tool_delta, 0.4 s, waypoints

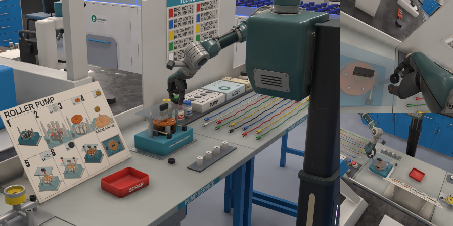R 24 606 1854, 1 100 -1, -57 1 82, 19, tips 15 23 124, 15 70 125, 6 44 74, -10 40 66, -21 39 60. Base. Camera 768, 0 33 94, 100 0 0

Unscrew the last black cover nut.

R500501498499499600496t500505500i500497500m500499500r500500499l500500500 B500500500
